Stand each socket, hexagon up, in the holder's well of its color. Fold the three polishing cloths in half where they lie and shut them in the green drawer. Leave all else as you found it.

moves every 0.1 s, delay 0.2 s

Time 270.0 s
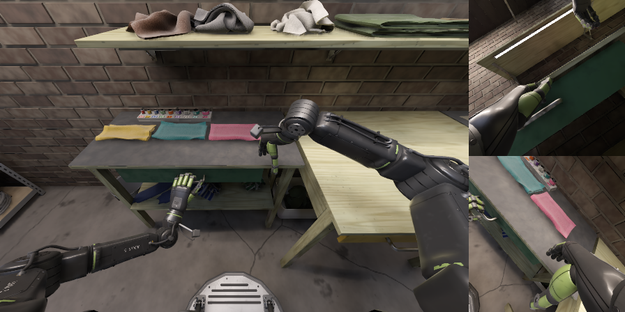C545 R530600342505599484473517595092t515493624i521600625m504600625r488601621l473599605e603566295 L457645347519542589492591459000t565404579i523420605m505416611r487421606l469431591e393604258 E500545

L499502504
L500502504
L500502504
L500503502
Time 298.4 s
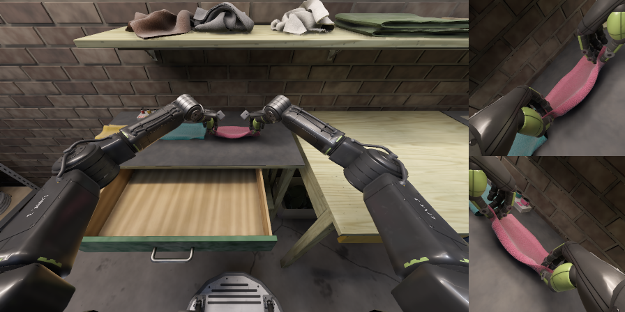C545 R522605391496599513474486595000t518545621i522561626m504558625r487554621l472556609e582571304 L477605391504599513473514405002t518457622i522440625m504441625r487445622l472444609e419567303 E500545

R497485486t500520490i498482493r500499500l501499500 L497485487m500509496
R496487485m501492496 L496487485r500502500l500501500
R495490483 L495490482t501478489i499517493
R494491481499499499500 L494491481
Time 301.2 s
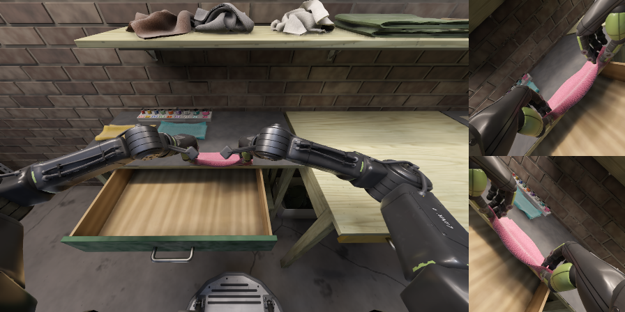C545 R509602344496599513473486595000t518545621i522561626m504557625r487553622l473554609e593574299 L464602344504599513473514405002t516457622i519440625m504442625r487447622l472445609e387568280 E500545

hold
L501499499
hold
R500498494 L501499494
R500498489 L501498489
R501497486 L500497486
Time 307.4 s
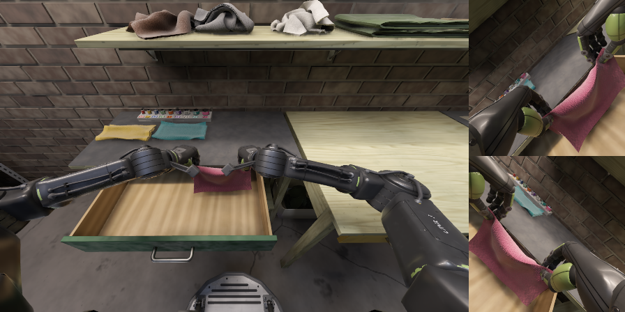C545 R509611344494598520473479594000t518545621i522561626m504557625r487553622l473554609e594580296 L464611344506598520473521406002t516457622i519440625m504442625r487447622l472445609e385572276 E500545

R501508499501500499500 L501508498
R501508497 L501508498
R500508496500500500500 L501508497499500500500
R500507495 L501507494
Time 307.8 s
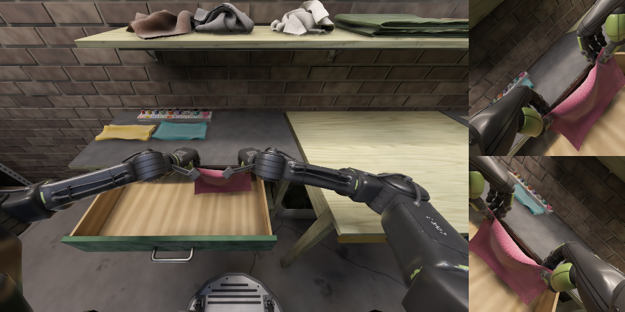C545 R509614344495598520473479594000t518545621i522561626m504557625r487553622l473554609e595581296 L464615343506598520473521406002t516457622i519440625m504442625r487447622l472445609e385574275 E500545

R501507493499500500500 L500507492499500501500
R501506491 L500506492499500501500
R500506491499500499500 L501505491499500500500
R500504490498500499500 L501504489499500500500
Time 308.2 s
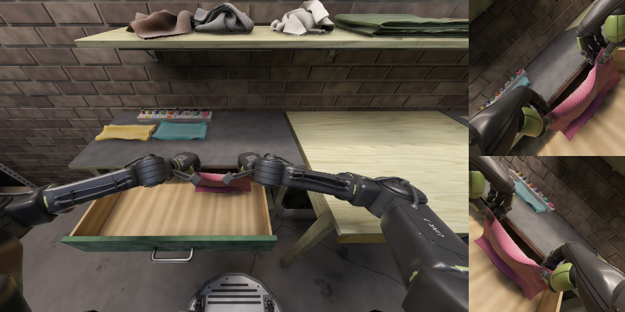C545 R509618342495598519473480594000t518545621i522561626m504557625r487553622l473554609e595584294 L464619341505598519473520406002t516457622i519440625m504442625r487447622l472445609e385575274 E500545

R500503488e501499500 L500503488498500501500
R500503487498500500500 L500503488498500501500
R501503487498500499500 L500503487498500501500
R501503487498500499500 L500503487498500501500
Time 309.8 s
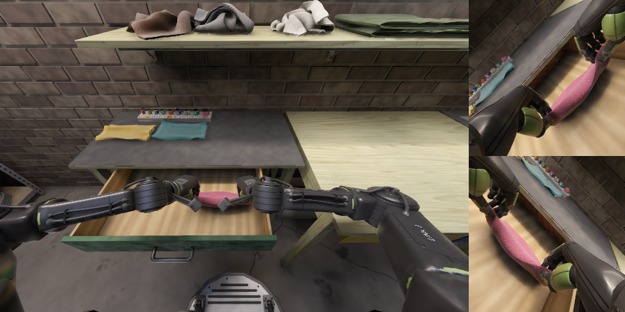C545 R509630322499600505473495596000t518545621i522561626m504557625r487553622l473554609e594590292 L464630322502600504473504404002t516458622i519440625m504442625r487447622l472445609e383578270 E500545

R501509491497501499500 L501509490497500501500
R500509491497500499500e499502500 L501508491497500500500
R500508491497500499500 L501508492497500501500
R500507492497500500500 L500508492497500501500
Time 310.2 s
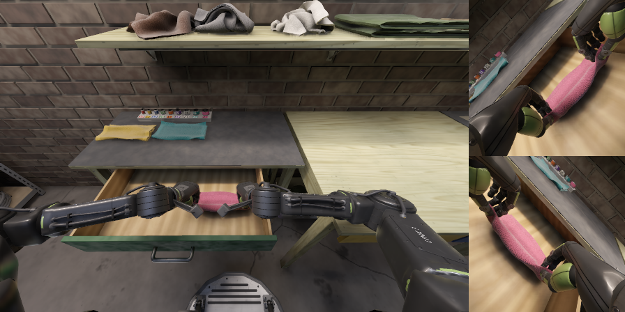C545 R509634318501600500472500596000t518545621i522561626m504557625r487553622l473554609e593592291 L464635317500600499473499404002t516458622i519440625m504442625r487447622l472445609e384580270 E500545

R501508492497500500500t501521490 L500508492497500501500
R501508493498500499500 L500508493
R500507493498500499500r500499500 L501507494498500501500
R500507493498500500500 L501507494
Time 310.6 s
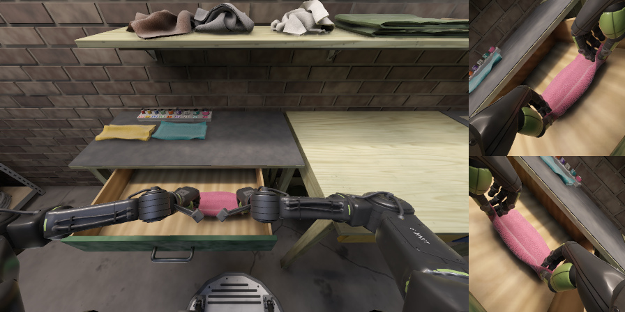C545 R509638314501600495472505596000t518545622i522561626m504557625r487553622l473554609e593593290 L464638314499600495473495404002t516458622i519440625m504442625r487447622l472445609e384581270 E500545

R500507494498500500500 L501507494499500500500
R501507494 L500506494498500500500
R500506494499500500500 L500506494
R500506494498500499500 L500507494499500501500
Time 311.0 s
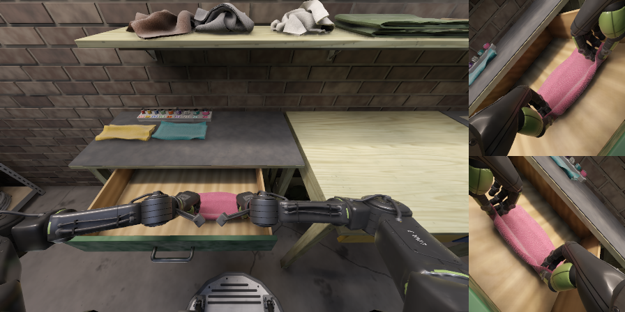C545 R509641311502600492472508596000t518545622i522561626m504557625r487552622l473554609e593595289 L464642311498600493473492404002t516458622i519440625m504442625r487447622l472445609e384583269 E500545

R500506495 L501506494499500501500
R501504497
L500501498i501517494
R501500499
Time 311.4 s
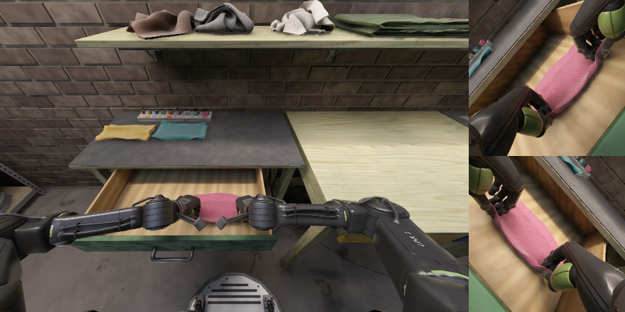C545 R509644309503599490472510596000t518545622i522561626m504557625r487552622l473554609e592596289 L464645309497600491473490404002t516458622i519440625m504442625r487447622l472445609e385584269 E500545

hold
Lm501509496
Rt500519490r500501500 Lt501478490i499516494m501508497
R501499498t499507496i499492496m500500498r500507501l499507501 L500498499t500491496i499507497m500501498r500493500l499493501
R501497497t497486502i499506499m500511500r500517501l497515501 L500497498t498511501i500493499m500490499r500483501l500489501
R501497497t497475503i499513499m500515500r500521500l499519500 L500497497t498522502i500486500m500489499r500478500l500484500
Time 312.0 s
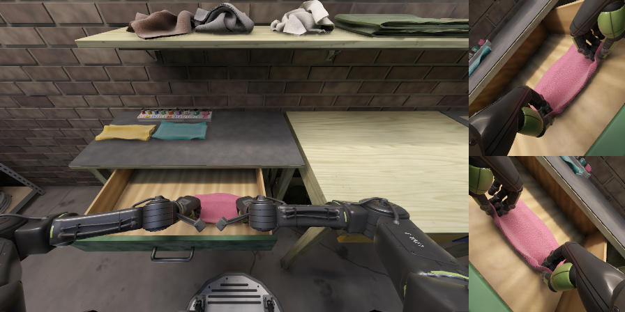C545 R509645309503599491472510596000t518545622i522561626m504557625r487552622l473554609e592596288 L464645309497599490473490404002t517458622i521441625m504442626r487447622l472445609e385584268 E500545

R501498498t497473503i500514500m500515501r501515499l499514499 L500498497t498524502i500485500m500486500r500486499l501485499
R501498497t499483501i500510500m500509500r501508499l501509499 L500498497t499516501r500493499
R501498497t500494500i500503500m500503500l502504500 L500497497t500506500i500497500l500493499
R501498497r500501500 L500497497t500501500
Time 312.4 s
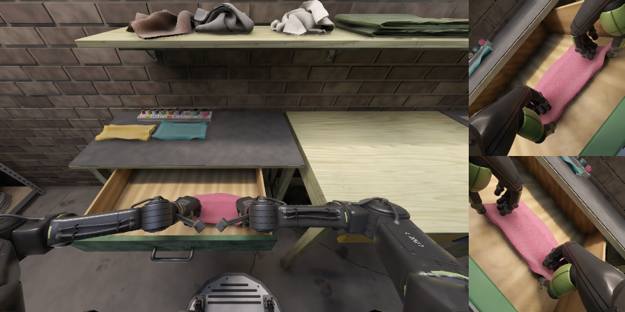C545 R509644308503599490472510596032t515524624i521571625m504571625r487572622l471573610e592596288 L464645308497599490473490404031t515476624i521429625m504431625r487427622l472430610e384584268 E500545

R501498497t500501500l501501500 L500498497r500499500
R501498497 L500498498t500499500
R501498498 L500498498
R501497498 L500497498
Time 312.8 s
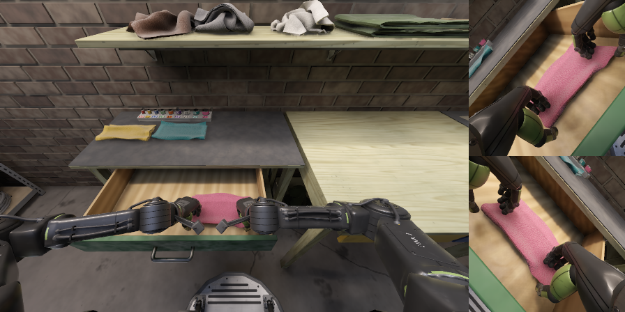C545 R510644307503599490472510596041t515518624i521575625m504574625r488575622l473577610e593597288 L464644307497599490473490404041t515481624i521426625m504425625r487426622l472423609e384583267 E500545

R501496498 L500496498
R501495499 L500495499
R501493500 L500493499
R501491500 L501491499
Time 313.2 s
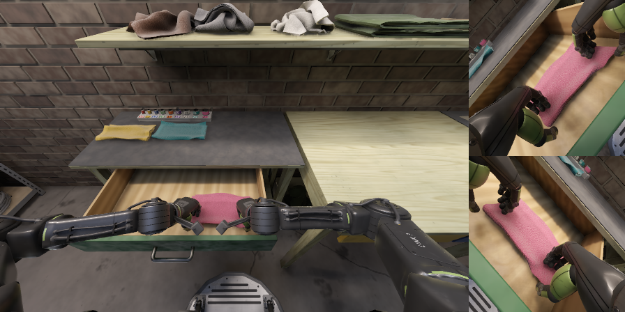C545 R510643306503599490472510596040t515519624i521574625m504574625r488575622l473577609e593596288 L464643306497599490473490404040t515481624i521426625m504425625r487425622l472423609e384583267 E500545

R500488499e500493505 L501488500e499492504
R500484500e499491507 L501484500
R500481501 L501481501
R499480502 L501480502
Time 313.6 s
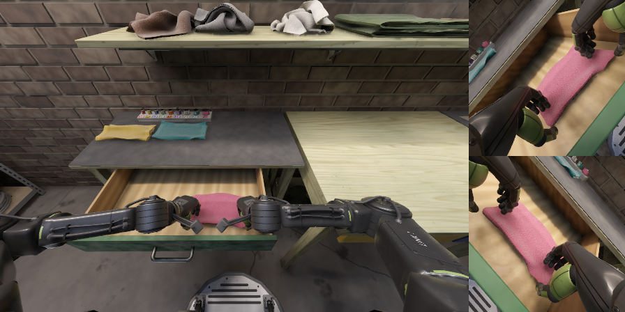C545 R510639306503599490472510596040t515519624i521574625m504574625r488575622l473577609e593595289 L464640306497599490473490404040t515481624i521426625m504425625r487425622l472423609e383581268 E500545

R499480504 L501480504
R499481505 L502481505
R499485504 L503484504
R500491502 L502491502
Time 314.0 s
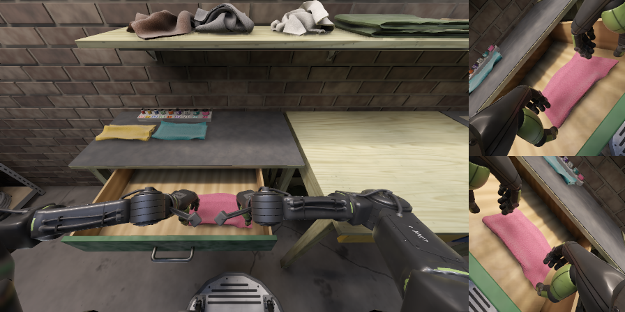C545 R509631308503599490472510596040t515519624i521574625m504574625r488575622l473577609e592591292 L464632308497599490473490404040t515481624i521426625m504425625r487425622l472423609e383578270 E500545

hold
hold
hold
hold
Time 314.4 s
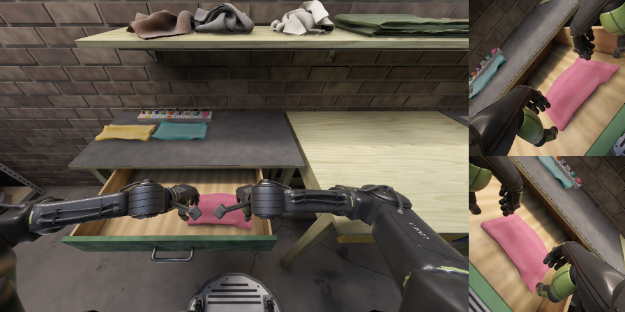C545 R509627309503599490472510596040t515519624i521574625m504574625r488575622l473577609e591590294 L464627309497599490473490404040t515481624i521426625m504425625r487425622l472423609e383576271 E500545

hold
R501500500 L501500499
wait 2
R502492505501500501500 L500492506
R503484511502500501500 L500484512502500499500
R504481514503500501500 L501481515503500499500
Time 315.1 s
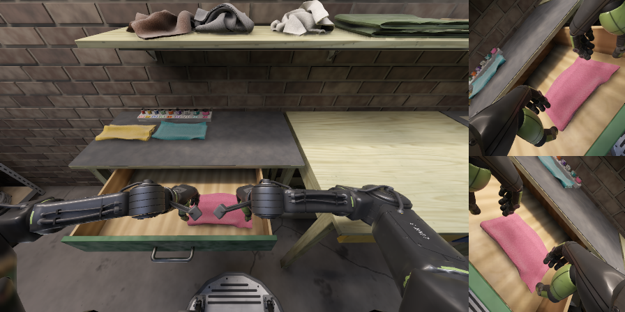C545 R509627309503599490472510596040t515519624i521574625m504574625r488575622l473577609e591590294 L464628309497599490473490404040t515481624i521426625m504425625r487425622l472423609e383577271 E500545

R504481515 L501481515503500500500
R505479516503500501500 L501479516503501500500
R505478517503500501500e505486504 L501478517503501499500
R505480520503500501500e506485504 L502480520503500499500
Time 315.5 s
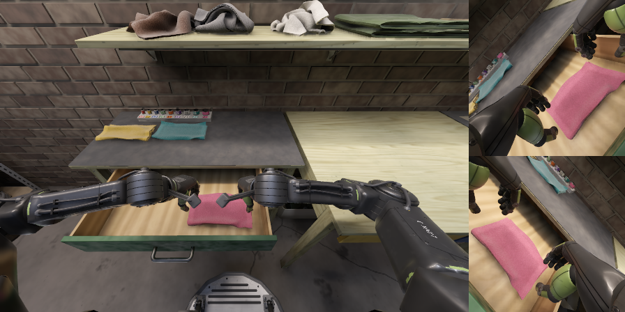C545 R511619316502600494472507596040t515519624i521574625m504574625r488575622l473577609e593584295 L464620316498600494473494404040t515481624i521426625m504425625r487425622l472423609e384573274 E500545

R505482523504500501500 L503482523504500499500
R506484526504500502500 L504483527504500499500
R506484529504500502500 L505484530504500499500e507493512
R506484531504500501500 L506484531504500499500
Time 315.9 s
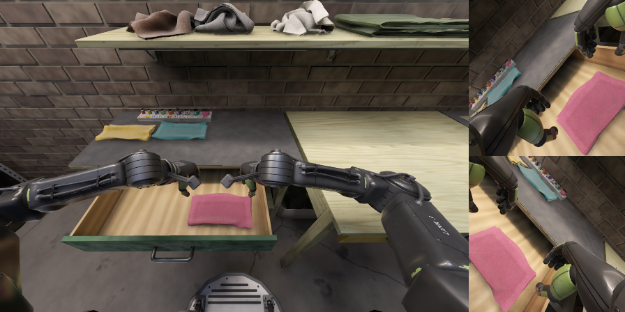C545 R512612324501600498472502596040t515519624i521574625m504574625r488575622l473577609e595580296 L465612324499600498472498404040t515481624i521426625m504425625r487425622l472423609e385571277 E500545

R506484532505500501500 L506484531505500499500
R506487532505500501500 L506486532505500499500
R507490533504500501500 L506489533504500499500
R506493533503500501500 L506494533503500499500
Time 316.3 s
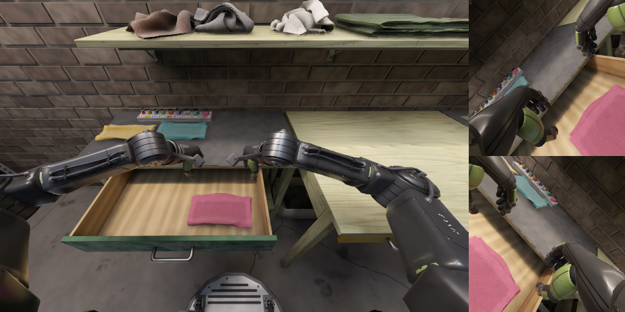C545 R515605338499600504472496596040t515519624i521574625m504574625r488575622l473577609e596576297 L467606338501600504472504404040t515481624i521426625m504425625r487425622l472423609e389568282 E500545

R506496533503500501500e498494503 L505496534
R505498532 L505497533502499499500
R505498531502501501500 L505497531503500499500
R505497528502501501500 L505498528503500499500
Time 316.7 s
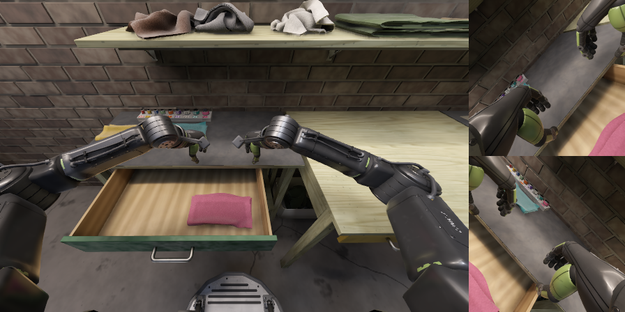C545 R517602353498600508472491596040t515519624i521574625m504574625r488575622l473577609e596574298 L469603353502600508472508404040t515481624i521426625m504425625r487425622l472423609e395568288 E500545

R505497526502500501500 L504497526e512497510
R504497525502500501500 L504497525502500500500
R504498523502500501500 L504498524502500500500
R504498522502500500500 L504498522502500499500
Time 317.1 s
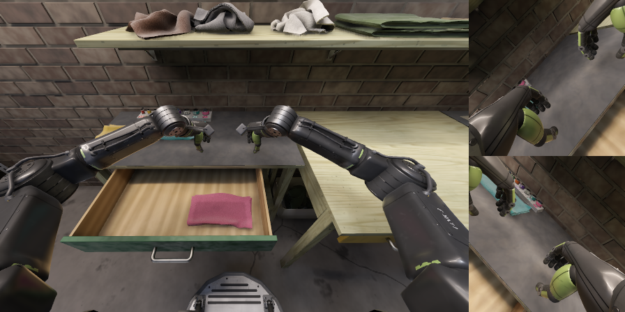C545 R519602368496599511472489595040t515519624i521574625m504574625r488575622l473577609e592572300 L472602368503599511472511405040t515481624i521426625m504425625r487425622l472423609e402567294 E500545

R504498520502500500500 L503498520
R502498512 L502498512
R500498503 L501498503501500500500
R500498499
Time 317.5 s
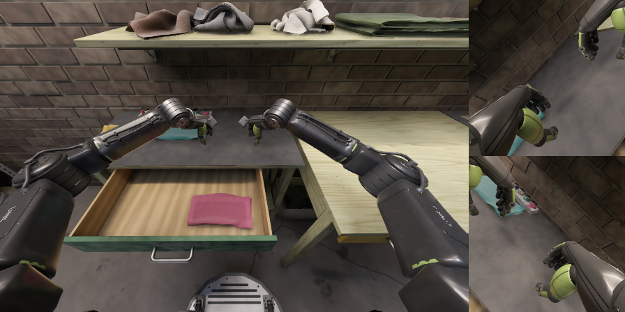C545 R521601377496599512472487595040t515519624i521574625m504574625r488575622l473577609e590572301 L473602377504599512472513405040t515481624i521426625m504425625r487425622l472423609e406568297 E500545

hold
hold
hold
B500503500
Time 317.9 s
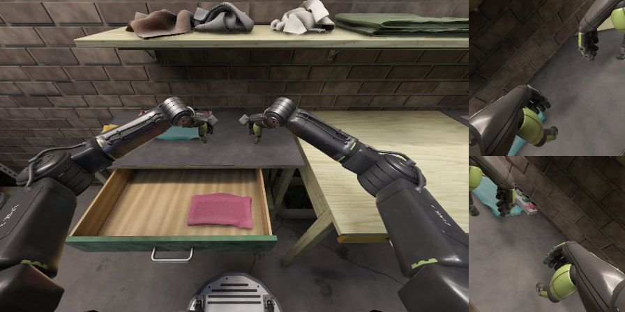C545 R521601378496599513472486595040t515519624i521574625m504574625r488575622l473577609e589572301 L473601378504599513472514405040t515481624i521426625m504425625r487425622l472423609e407568297 E500545

B500511500
B500523500
B501535500
B501545500
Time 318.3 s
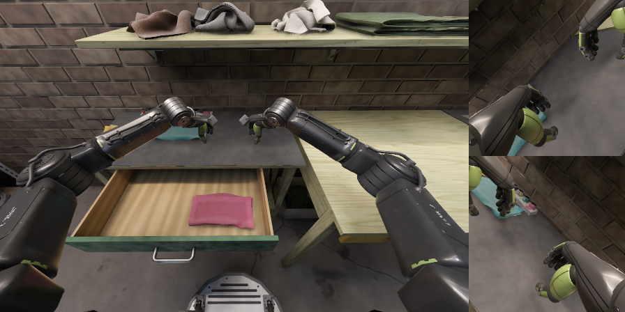C545 R520601378495599513473486595040t515519624i521574625m504574625r488575622l473577609e587572301 L472601378503599513472513405040t515481624i521426625m504425625r487425622l472423609e405568297 E500545

B501553500
B500559500
B500561500
B501560500
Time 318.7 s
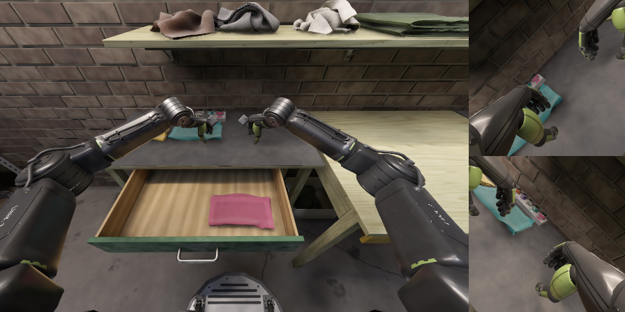C545 R520601378496599513472486595040t515519624i521574625m504574625r488575622l473577609e592572301 L472602378504599513472514405040t515481624i521426625m504425625r487425622l472423609e409568297 E500545

B501559500
B501553500
B500546500
B500537500
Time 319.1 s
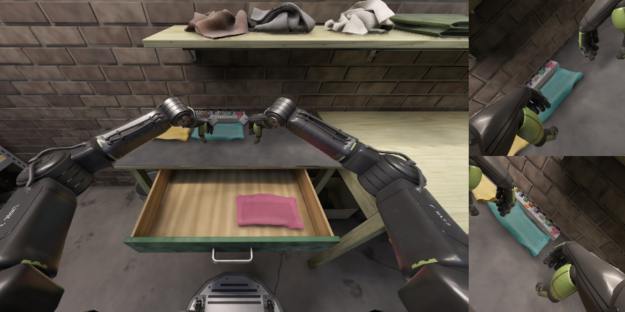C545 R521601378496599513472486595040t515519624i521574625m504574625r488575622l473577609e593572301 L473601378504599513472514405040t515481624i521426625m504425625r487425622l472423609e410568297 E500545

B500526500
B501513500
hold
hold
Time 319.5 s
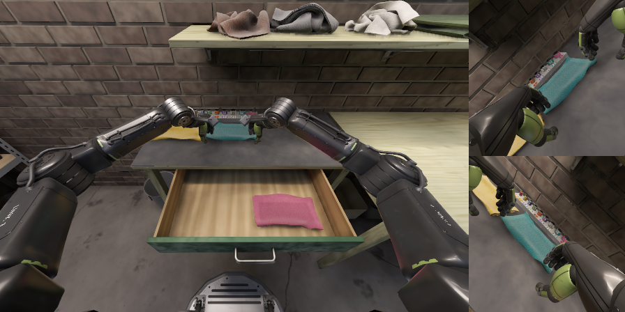C545 R522601378497599513472486595040t515519624i521574625m504574625r488575622l473577609e592572301 L474601378504599513472514405040t515481624i521426625m504425625r487425622l472423609e409568297 E500545

L501499499
hold
hold
hold
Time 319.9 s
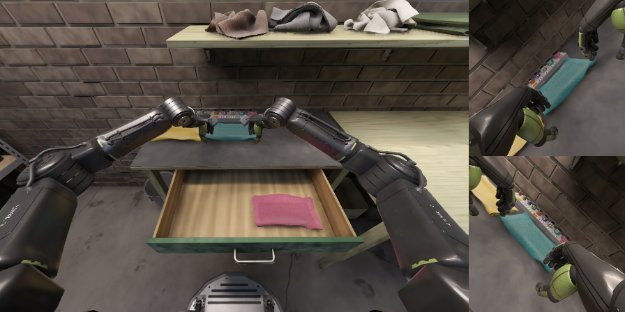C545 R521601378496599513472486595040t515519624i521574625m504574625r488575622l473577609e589572301 L473601378504599513472514405040t515481624i521426625m504425625r487425622l472423609e406568297 E500545

hold
hold
R501500503i500501500r500498500l500498500 L501500503m500499500r500502500l500502500
R501501507t500505500i500498500m500499500 L501501507t500495500i500502500m500501500
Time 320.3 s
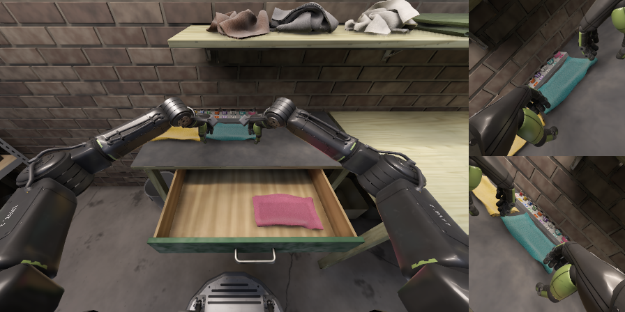C545 R521601378496599513472486595040t515519624i521574625m504574625r488575622l473577609e589572301 L473602378504599513472514405040t515481624i521426625m504425625r487425622l472423609e407568297 E500545

R500502510t500502500m500498500 L502502510t500498500m500502500
R501502511t500506499m500499500 L502502511t500494499i500503500m500501500
R501502512t500499500i500501500 L502502512t500501500i500501500m500502500
R501503513i500499500 L502502513
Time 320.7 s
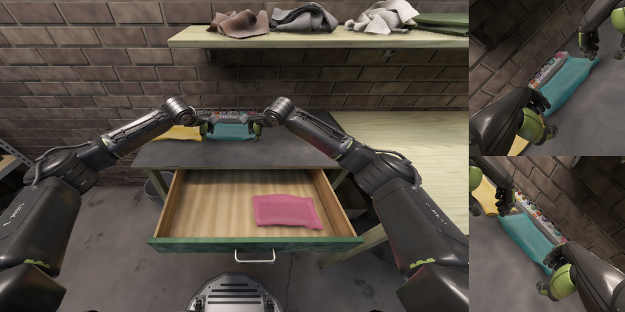C545 R521602381496599513472487595036t515522624i521573625m504573625r488573621l472575609e588572302 L474603382504599513472513405036t515478624i521427625m504426625r487427622l472425609e409568298 E500545

R501503514m500499500 L502502514
R501503514i500499500 L502502515
R501503514501501500500 L502502515
R501504514 L502503514501499500500
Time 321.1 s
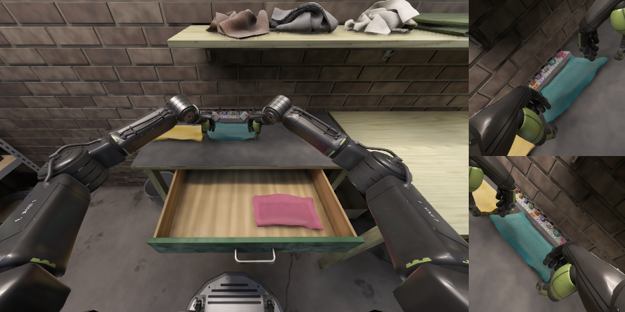C545 R521604387496599513472487595036t515521624i521572625m504573625r488573621l472575609e584572304 L474604388504599513472513405035t515478624i521428625m504428625r487427622l472425609e413568300 E500545

R501507510 L501506510
R500510505 L500510505
R500512501 L500511502
R501511500 L501511500
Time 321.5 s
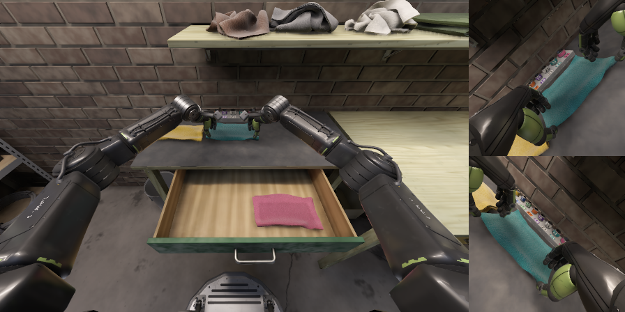C545 R521607393496599513473486595036t515521624i521572625m504572625r488573621l472575609e580572305 L475607393504599513473514405036t515479624i521428625m504428625r487427622l472425609e418568302 E500545

R501510501 L500510500
R500508501 L500509500
R500505499 L500505500
hold
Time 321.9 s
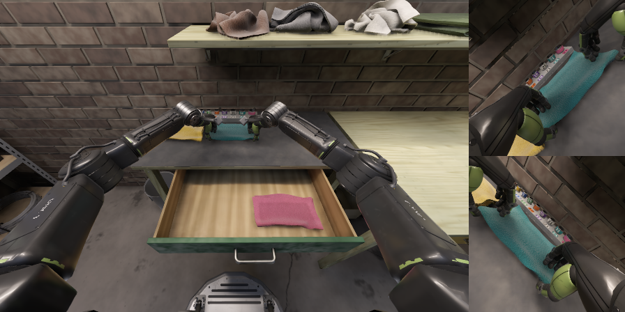C545 R522612394496599513473486595036t515521624i521572625m504572625r488573621l472575609e579574305 L475612394504599513473514405036t515479624i521428625m504428625r487427622l472425609e420571302 E500545

hold
R500498499
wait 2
R499498499
R499497499 L499498499
hold
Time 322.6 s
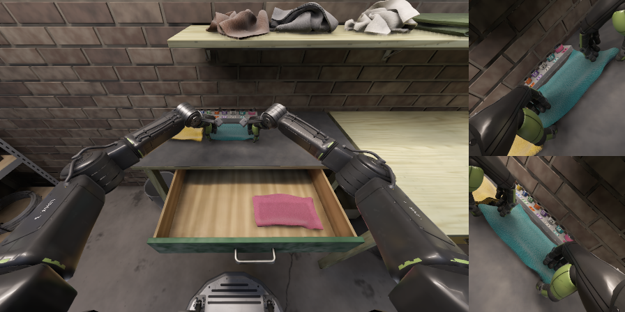C545 R522613394496599513473486595036t515521624i521572625m504572625r488573621l472575609e579575304 L475613394504599513473514405036t515479624i521428625m504428625r487427622l472425609e420572302 E500545

hold
hold
R500500499 L500499498
R500501499 L500501499
R500502499 L500502499
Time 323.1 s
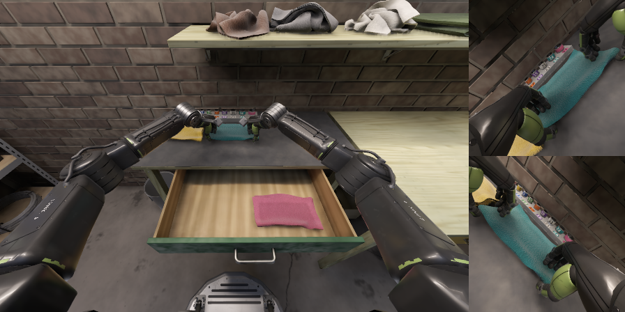C545 R521613394496599513473486595036t515521624i521572625m504572625r488573621l472575609e579575304 L475613394504599513473514405036t515479624i521428625m504428625r487427622l472425609e420572302 E500545

R500502499 L501502499
R500501499 L501501499
R500501499 L500501499
R500502500m500501500 L500501500
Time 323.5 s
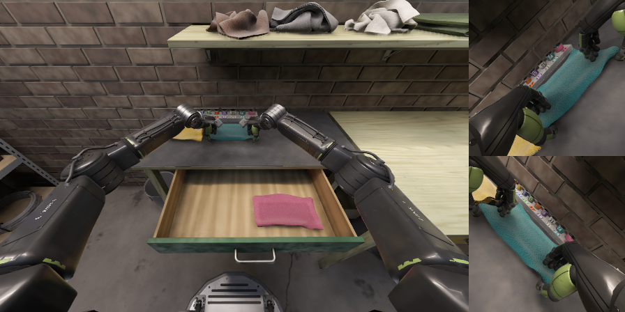C545 R521614394496599513473486595036t515521624i521572625m504572625r488573621l472575609e578575304 L475614394504599513473514405036t515479624i521428625m504428625r487427622l472425609e420572302 E500545

R500502500 L500502500
R500503500t500502500m500500501r500495500l500494500 L501502500t500498500i500501500r500506500l500506500
R499503501t501509499i500497500m500498500 L501503501t500492499i500504499m500501500
R499502502t501516497i500493499m500496499 L501503502t501485497i500507499m500503500
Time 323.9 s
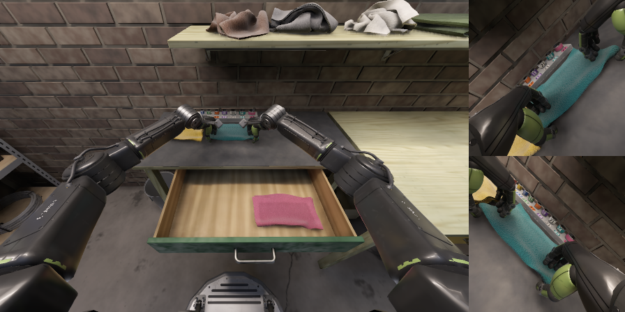C545 R521614394496599514473486595036t515521624i521572625m504572625r488573621l472575609e578576305 L475615395504599514473514405035t515479624i521428625m504428625r487427622l472425609e420573303 E500545

R499502503t502526493i500488497m500494498r500497500l500498500 L501503503t502475493i500512497m500506498r500502500l501502500
R499501502i500489497m500494498r500497500l500497500 L501501502t502478493i500512497m500506498r500502500l501503500
R500500501t502518493i500488497m500493499r500496500l500496500 L501500501t502482494i500513497m500506499r500503500l500504500
R500501501i500490498m500494499r500496500l500496500 L500501501m500506499r500504500l500504500
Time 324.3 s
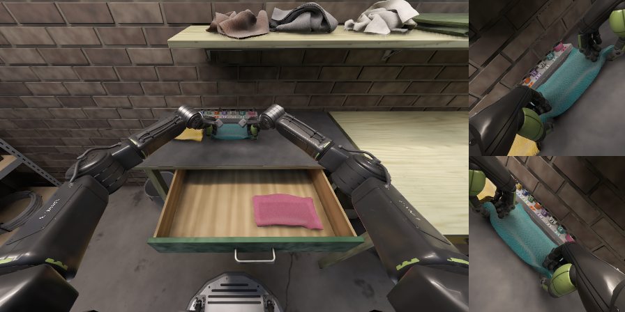C545 R521615395496599513473486595011t517540620i521564624m504567623r488567621l472569609e577575305 L475615396504599514473514405012t516461620i521436624m504433623r487433622l472431609e422573303 E500545

R500501501m500494500l500497500 L500501501i499511497r500504500l500503500
R500501501t500511496i499489497m500494499r500497500l500497500 L500501501t500489495i499512496m500506499r500504500l500504500
R500502502i499489497m500494499r500497500l500497500 L501502502t500488495m500506499
R500502502t500513495i499488497m500494499r500497500l500497500 L500502502i500513496r500503500l500503500
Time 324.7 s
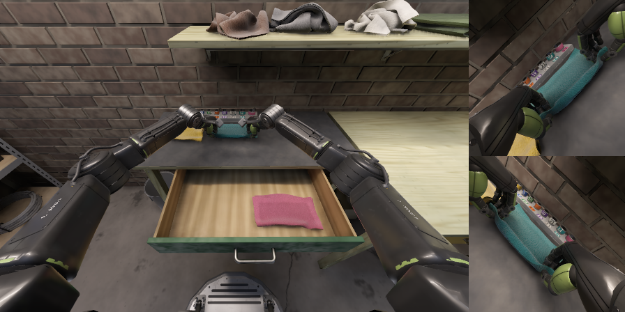C545 R520615397496599514473486595003t518544619i521561624m504563624r488563621l472565609e576575306 L475615397504599514473514405004t517456619i521438624m504437623r487438622l472435609e423572304 E500545

R501502502i500487496r500497500l500497500 L500502502t501487495m501506499
R501503502t501514494i500487496m501494499r500497500l500497500 L500502502i499514496r500502500l500502500
R501503502t501515493i500486495m501494498r500497500l500497500 Lt500486494m500506498r500502500
Rt500516493i499486495 L500502501t500485494i499515495m500506498r500502500l500502500
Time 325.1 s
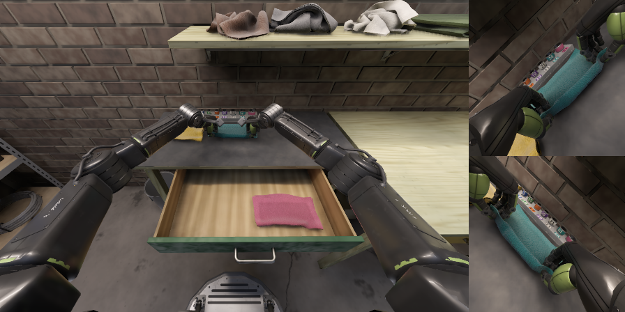C545 R520615398496599514473486595000t518544620i521561625m504559624r488559621l472560609e574575306 L476615398504599514473514405002t518456620i521439624m504439624r487441622l472439609e425572304 E500545

Rm500495498r500498500 Lr500502500
Ri499485495l501499500 Ll500502500
Rt500516493i499485495 Lt501484493i499516495m500506498r500502500
Rt500517492m501495498r500499500l500499500
R502502500i498484494m501494498l500499500 Lm500507498
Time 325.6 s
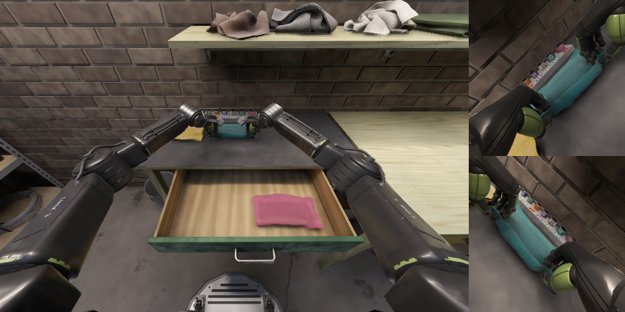C545 R520615398496599514473486595000t518544620i522560625m504558624r488556621l473558609e574575307 L476615399504599514473515405002t518456620i521439625m504440625r487443622l472442609e425572305 E500545

Rr500498500l500499500 Lt501483492i499517494m501507497l500501500
Ri499484494m500494498 Lr500501500
Rt501518492l500499500 Lt501482492
L499503499r500501500
Rm500494498 Lm500507497
R503500499i499483494l500499500 L499500498r500501500l501501500
R503495498t500518491 L498495497
R503490497m500493497r500499500 L498490496i500518494
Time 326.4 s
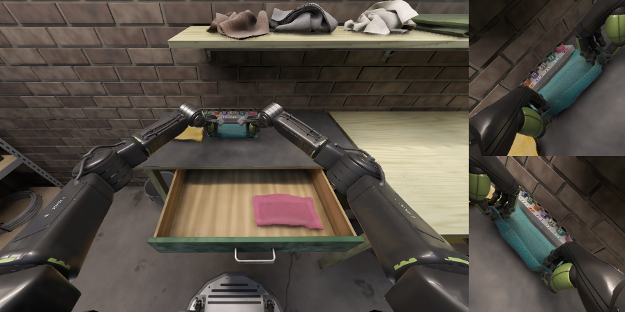C545 R520614398496599514473486595000t518545621i522561625m504557625r488554622l472556609e574575306 L476615398504599514473514405002t517456621i520439626m504441625r487445622l472443609e425572304 E500545

R502486496t500519491l500499500 L499486494500500501500t501482492m501508497r500501499
R501484495i498483493m501493497 L500485493t501481491l500501500
R500484493i498482493r500499500 L500484493i498518493r500502500
R500485492 L500485492t500480491m500509496
